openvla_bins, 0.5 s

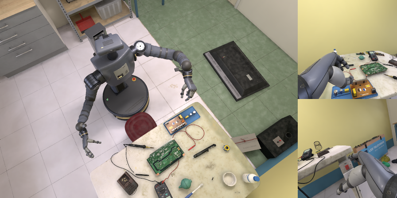R -407 389 1392, 84 51 18, -30 71 -63, 96, tips 15 -12 123, 21 106 124, 4 106 125, -13 107 122, -28 104 102. L 243 -5 1221, -29 86 41, -56 -50 66, 15, tips 16 -24 123, 16 -64 124, 6 -44 73, -10 -40 65, -21 -39 59. Base. Camera 2137, -4 -38 -93

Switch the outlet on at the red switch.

143 180 137 101 136 123 255 128 128 128 128 128 128 128 128 128 128 128 128 128 128 128 188 142 190 127 193 135 54 128 132 129 127 122 130 128 128 128 128 128 129 128 128 129 128 128 128
